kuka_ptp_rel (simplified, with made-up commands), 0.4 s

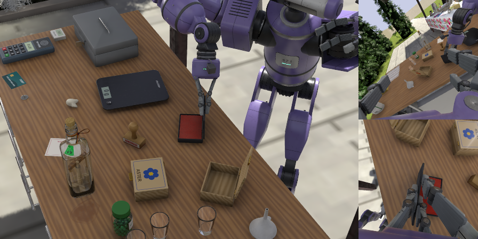R joints -2 118 45 133 -86 59 50, 495 -199 1113, 48 16 -86, 29 -96 -2, 4. L joints 131 132 -55 141 -46 39 -17, 396 148 1386, 67 -69 -28, -74 -57 -36, 128. Torso joints 426. Camera 1753 158 2231, -70 -25 -67, -35 94 1

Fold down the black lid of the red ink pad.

R: PTP_REL {A1 -0.92, A2 -9.36, A3 -1.52, A4 -5.18, A5 10.24, A6 -3.70, A7 -11.94}
R: GRIP(0.0)
L: PTP_REL {A1 0.03, A2 0.05, A3 -0.06, A4 -0.01, A5 0.06, A6 0.01, A7 -0.09}
